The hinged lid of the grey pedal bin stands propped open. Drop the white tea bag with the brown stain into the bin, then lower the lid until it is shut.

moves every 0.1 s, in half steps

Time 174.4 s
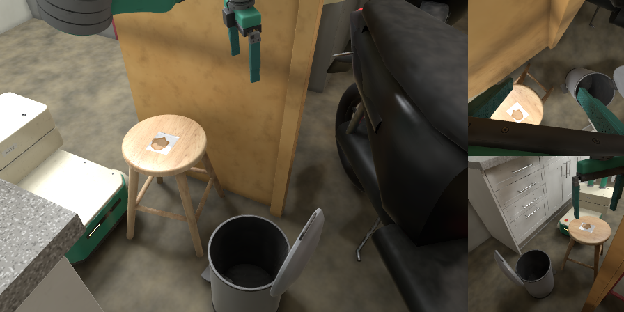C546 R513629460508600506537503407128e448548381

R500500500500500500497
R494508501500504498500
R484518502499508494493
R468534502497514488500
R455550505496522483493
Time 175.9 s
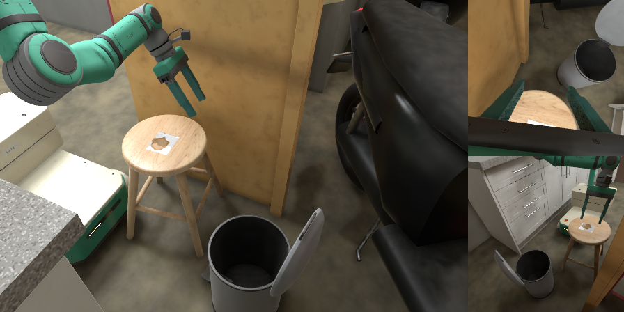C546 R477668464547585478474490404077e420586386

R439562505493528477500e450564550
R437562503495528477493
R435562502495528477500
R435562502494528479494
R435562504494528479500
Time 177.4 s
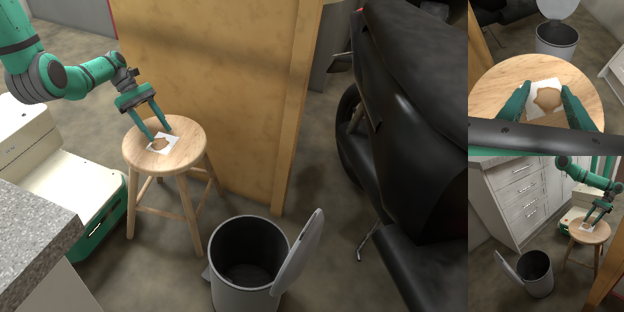C546 R445699465557561445430500429059e394612418

R505520493
R509532489500500502500e491504509
R507528493
R502518498
R502510498
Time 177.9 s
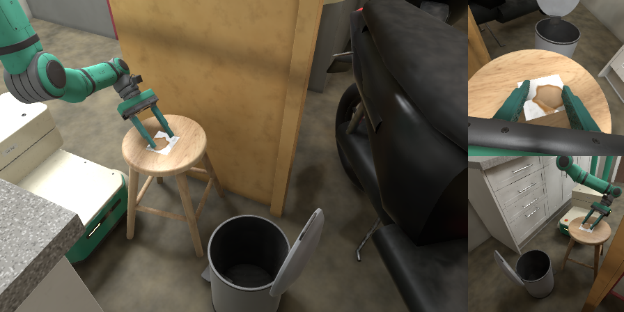C546 R446704464556561444430500429063e392613420

R500508500
R500508500500500502490
R500508500500500502490
R500508498500500502490
R500508498502500502490
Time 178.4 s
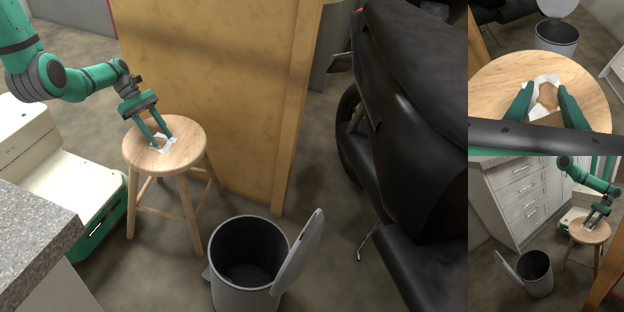C546 R446704464557560444430500429044e392613421

R500508498502500502490
R500508500502500502490
R500508500502500502490
R500508500502500502490
R500508500502500504490
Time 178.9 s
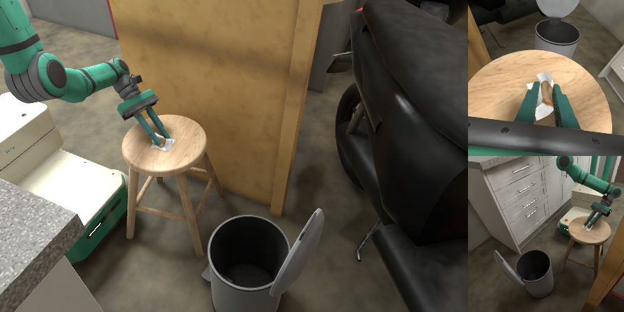C546 R446704464557560444430500429018e392613421

R500508500502500504490
R498508498500500502491
R498508498500500502492
R500508498502500502495
hold
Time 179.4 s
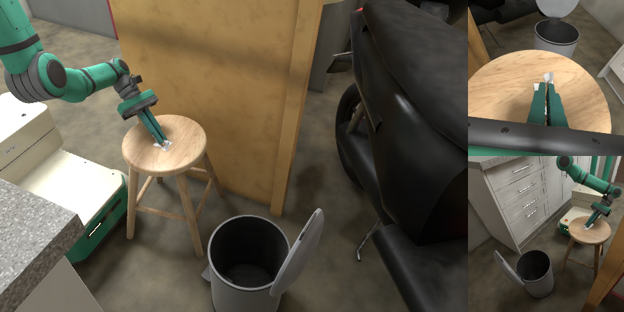C546 R446704464557560444430500429004e392613421

hold
R500508500
hold
hold
hold
hold
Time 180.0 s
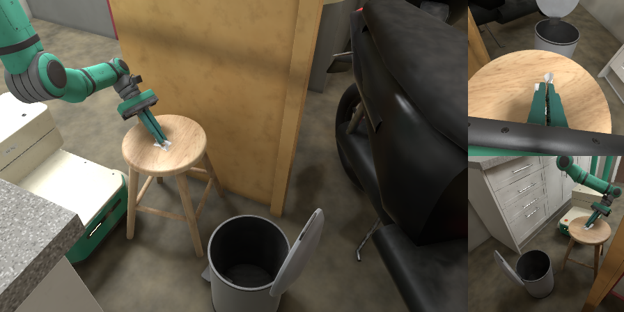C546 R446704464557560444430500429003e392613421

hold
R500508500
R500508502
hold
R500508500
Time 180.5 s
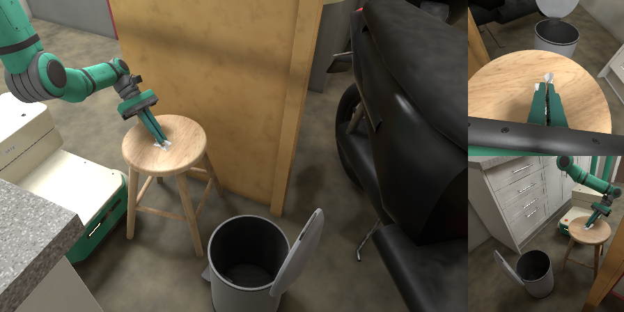C546 R446704464557560444430500429003e392613421

R500508500502498502500
hold
hold
hold
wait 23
R502490496
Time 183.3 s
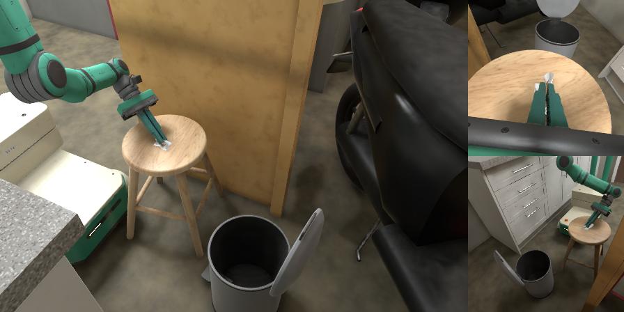C546 R446704464557560444430500429003e393613421

R507470493
R512448487502500502500
R514434484
R514434484500500500500e513484461
R509440489
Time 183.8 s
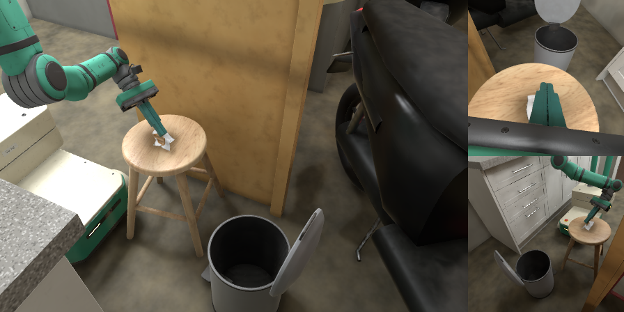C546 R449692461556562446430500428000e397609411

R505468493
hold
hold
R500500502
R500504504500500500540
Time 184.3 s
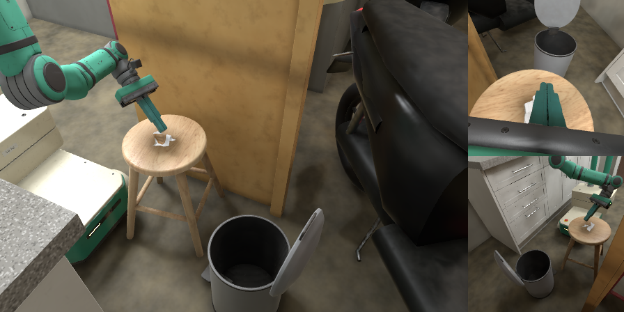C546 R449688460556562445431500428000e397609409

R494520515500500500540
R491538523498500498540
R491550523498500498540
R496556516500500500521
R499550508
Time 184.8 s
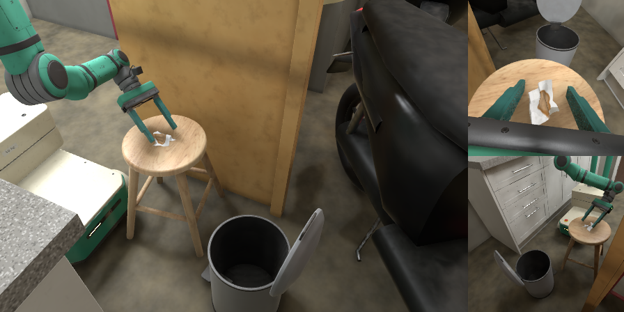C546 R448698464557561445430500428081e395612418

R500540502
R498526502
R500514500
R500506502
hold
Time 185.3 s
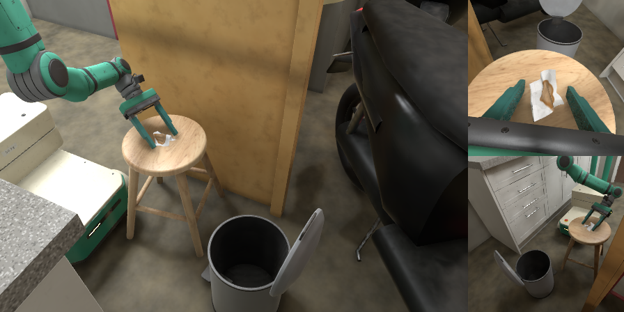C546 R448705465557561445431500428081e393613421

R500502500500500500460
R500502498500500500460
R500502498500500500460
R500502498500500500490
R500502500500500500490
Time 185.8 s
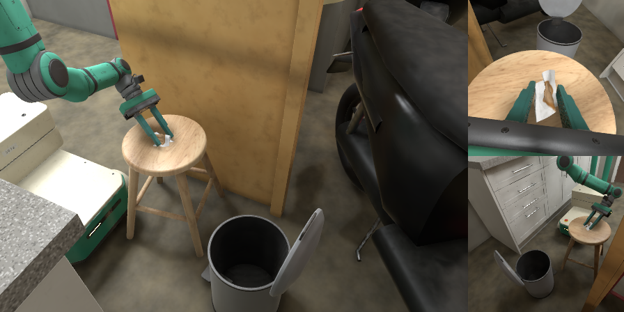C546 R448705465557561445430500428041e393613421

R500502500500500500490
R500502500502500500490
hold
R500502500500500500490
R500502500500500500490
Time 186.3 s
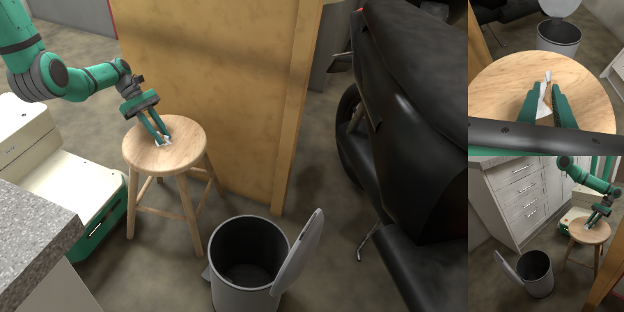C546 R448705465557561445430500428022e394613421

R500502502500500500490
R500502500502500502490
R500502502502500502494
R500502500500500500494
hold
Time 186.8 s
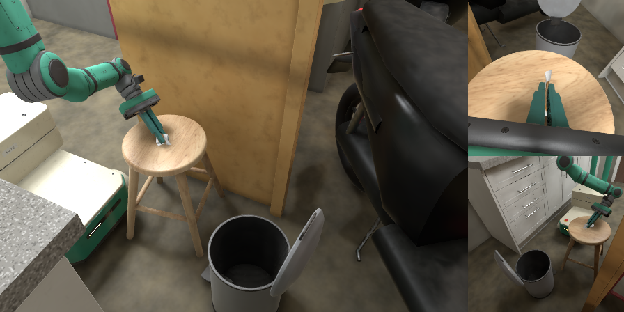C546 R448704464557561444430499429005e393613421

hold
hold
hold
hold
hold
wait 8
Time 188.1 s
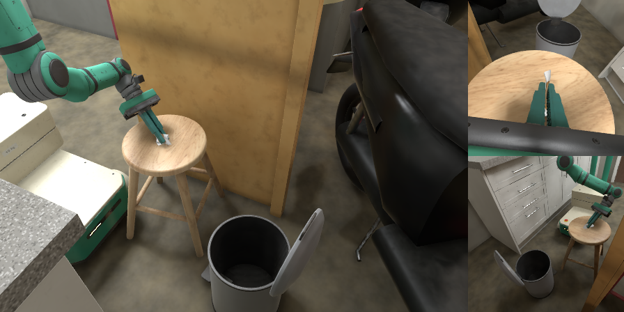C546 R448705464557561444430499429004e393613421

R502502502
hold
hold
hold
hold
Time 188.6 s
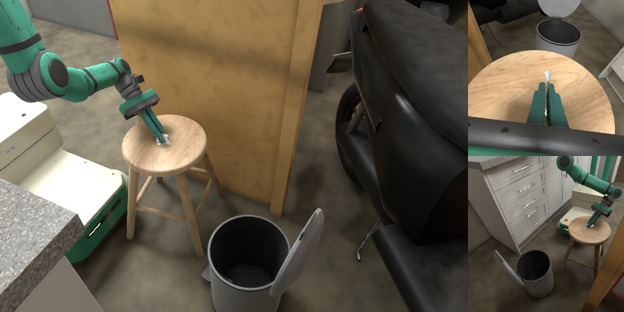C546 R448705464557561444430500428004e393613421

R502502502
hold
R502502502502500500500
hold
hold
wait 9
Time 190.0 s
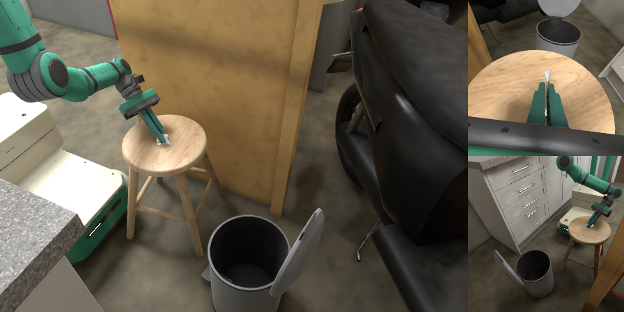C546 R448705465556561444430500429004e393613421

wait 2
R502502502
hold
R500502504
R502502502
hold
R502502500
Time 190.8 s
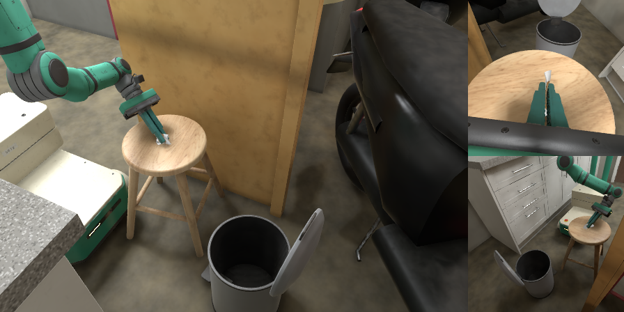C546 R448705465556561444430500429004e393613422

hold
R504488498e497498490
R507470495
R511450489
R512438485500498500495
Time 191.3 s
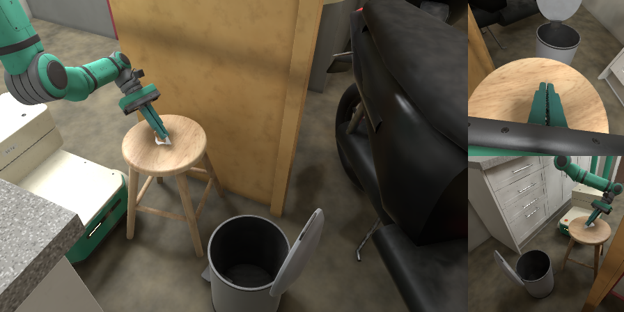C546 R449697463557562445430500428002e395612417

R512436487
R512440483
R514452484
R509470489
R505486495
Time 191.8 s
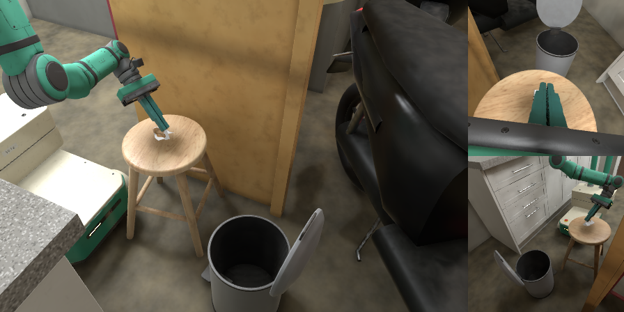C546 R451688461557562446431500428001e398608410

hold
hold
hold
hold
hold
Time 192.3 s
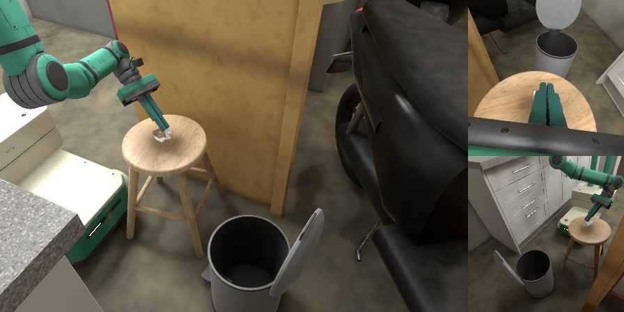C546 R451687461557561445431500428001e398609410

R500500500
R505500495502500498500
R519500478502502496500e498494482
R535500456504504496500e502488468
R550498435505506495500
R566494415505508491500
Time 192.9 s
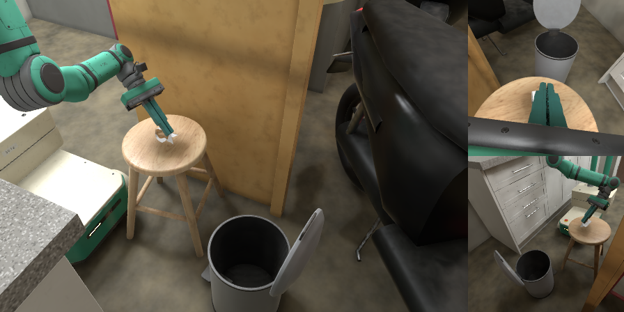C546 R455688456557563447429503429001e399606404

R573496408505508489500
R578496402503508488500
R578498404505508489500e504470448
R578500398505508489500e500472450
R574508406505508489500
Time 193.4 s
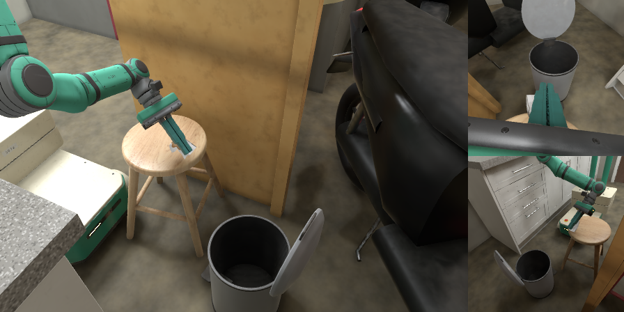C546 R473688433557563448425514435001e401599390

R583512393504510484500
R571522412507508489500
R571530410507506489500
R566538419507506489500
R564544421507508489500
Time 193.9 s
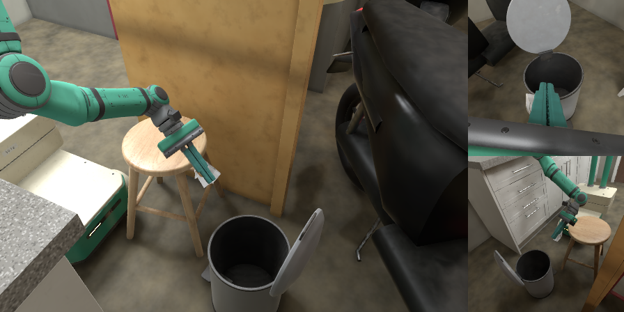C546 R492695410560561447423526442001e402594385

R564548417505510489500
R564558417507508491500
R562564421507506491500
R559566424507506491500
R555562428505506491500
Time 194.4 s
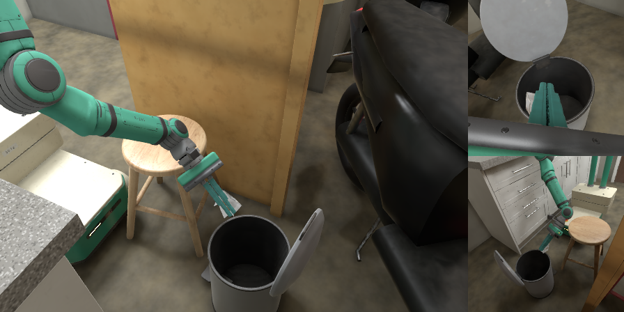C546 R507709391561559447421536450001e408597392

R546556437505506491500
R534542450503506494500
R522528464502504496540
R511514477500502498540
R505506493498500498540
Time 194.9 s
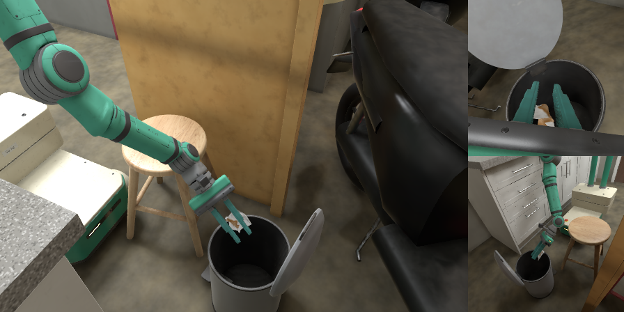C546 R514718381561559447421541454028e415599403

R502502504498500500524
hold
R502498502
hold
R500500500
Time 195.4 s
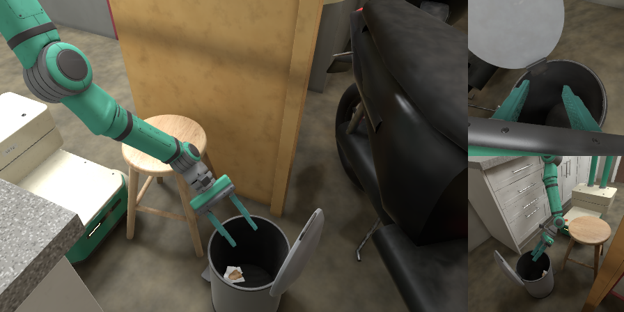C546 R515719381561558447421541454065e415599404

R498500498
hold
hold
hold
R500500500
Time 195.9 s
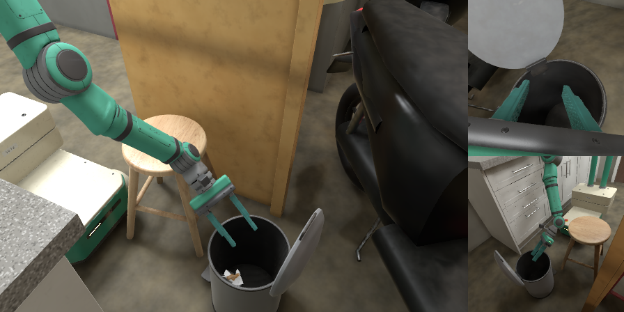C546 R515719381561558447421541454065e415599404

R502494498502502498500
R507482495507504495500
R513466489511508491500
R522450486517514490500
R526438485522516486503
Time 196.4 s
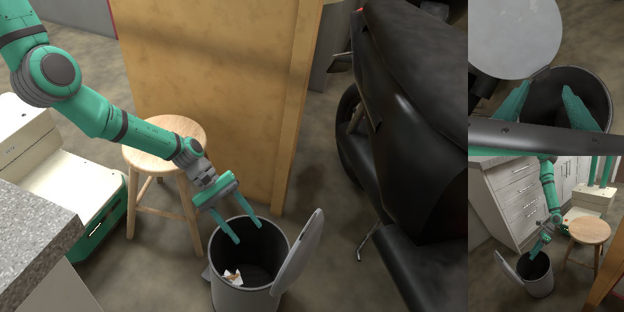C546 R518710379561560448421550465066e413597397

R528432481524518485500e482476444
R528430481524518485500
R528430481524518485500
R528430481524518485500
R530428481524518485500
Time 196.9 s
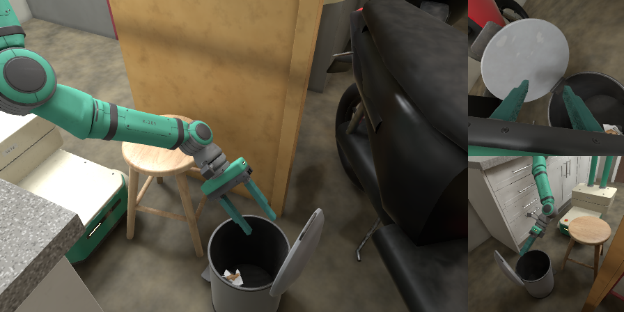C546 R525691374561563451425566491068e408591384

R530430481524518485503
R528434481524518485500
R531436479524520485500
R535440476524520485500e502484482
R539444474524518485500
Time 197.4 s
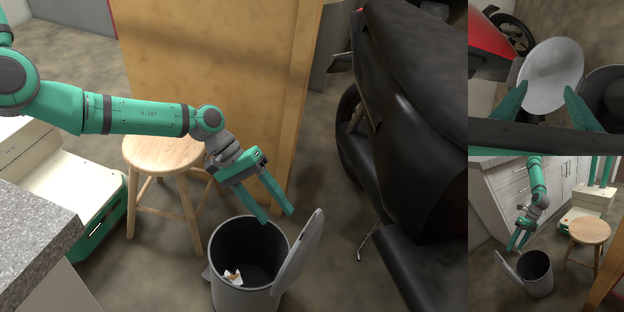C546 R534674368561565455436574520071e405588378

R543448473522516484500
R543456475520514486500
R535470478515512490500
R522482484509508493500
hold
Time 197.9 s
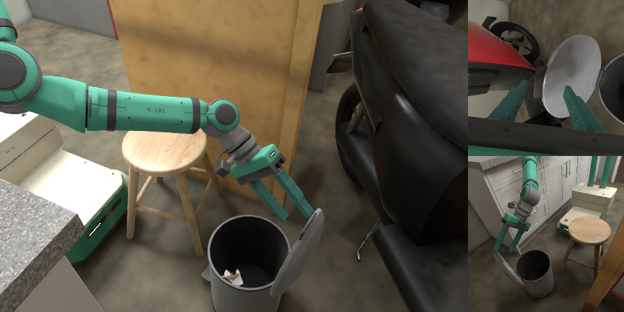C546 R542666363562565457446576537071e409585377

hold
R500500500
hold
R507508495502500500496
R524526485
R533538476500500500497
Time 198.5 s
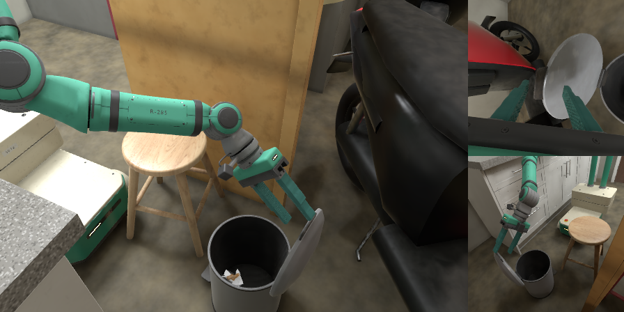C546 R544667362563565458446576537067e412585378

R531536477
R516522488502500500494
R493508505502498500500
R469498523502496498488
R447494538504494498500e432518476
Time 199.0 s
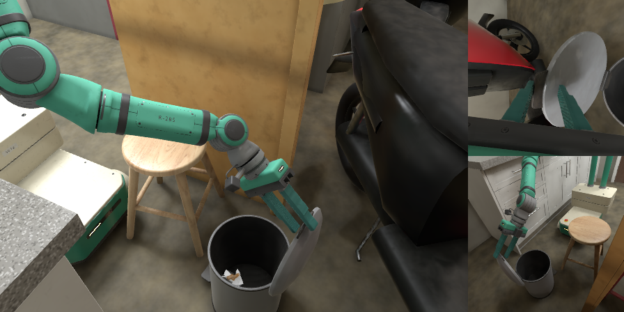C546 R546672360563565459446576537047e413585380

R432500548506492499490e418522476
R427504554506492497500e411528485
R423514555506492497494e412532498
R425522556506492497500e415530504
R425530554506492497500e418528509
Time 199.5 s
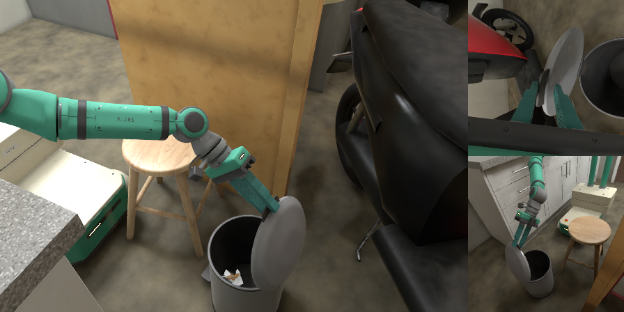C546 R527675374568566467445575537031e391593377

R427538552506492497500
R432544550508492497508
R434552547508490497500
R439558543508490497520
R445566540508490497500
